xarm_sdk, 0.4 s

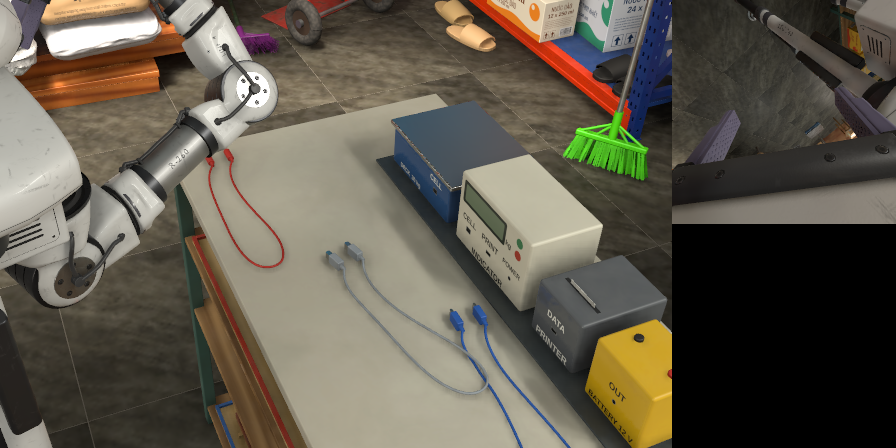R 332 252 409, -58 -9 -81, -45 -79 42, 110. Base. Camera -3 -925 999, 48 62 -63, 79 -61 0
arm.set_servo_cartesian([331.7, 252.1, 408.8, 152.7, 24.7, -41.7])
arm.set_gripper_position(850)
base.move(0.0, 0.0, 0.0)

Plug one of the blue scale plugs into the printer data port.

arm.set_servo_cartesian([327.5, 201.5, 442.4, 132.1, 16.4, -55.9])
